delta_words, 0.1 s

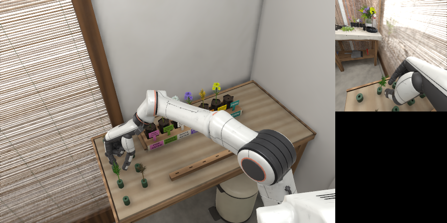R -243 817 590, -9 92 -37, -96 1 28, 4, tips 21 48 176, 22 85 178, 9 62 106, -14 57 94, -30 56 84. Base. Camera 918, -5 68 73, 100 8 0

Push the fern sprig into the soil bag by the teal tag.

R left 5 down 15 near 20 tipaway 0t499500500i499501500m499500500r500500501l500500500 B500500500
